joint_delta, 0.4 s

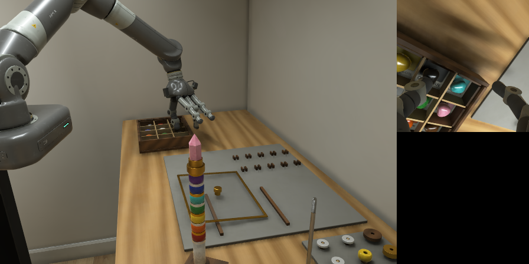R joints -78 53 -35 86 -1 60 75, 472 453 78, 19 -21 -96, 65 -70 28, 100, tips 0 -63 176, 30 123 159, 0 60 178, -30 125 156. Torso joints 745. Base. Camera 555 -752 486, -3 94 -35, 100 2 -3

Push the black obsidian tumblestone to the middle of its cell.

R504505502506507483503499t500501500i500502498m500500500r500501500 B500500500
